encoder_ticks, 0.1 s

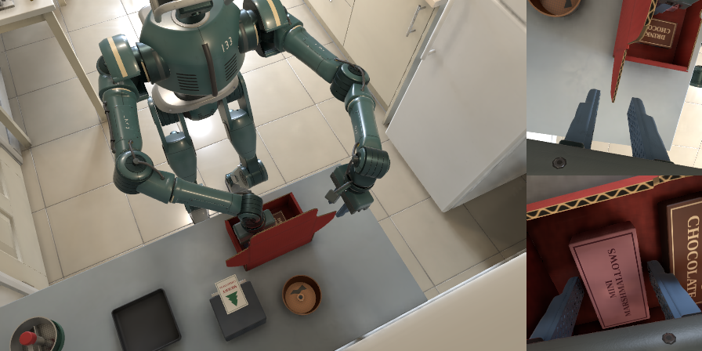R joints 90 14 -111 74 -88 63 -120, 539 -38 23, 10 7 -99, -1 100 7, 66. L joints 90 20 -68 50 -93 102 -61, 606 153 231, -2 -20 -98, -100 4 1, 30. Torso joints 387. Base. Camera 906 -219 1217, -41 21 -88, 43 90 2
3068,2202,780,2887,1051,2764,686,66,3074,2272,1278,2622,986,3212,1359,30,387,0,0,2048

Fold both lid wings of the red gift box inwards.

3082,2207,786,2897,1058,2776,688,66,3073,2273,1278,2624,986,3212,1360,30,388,0,0,2048
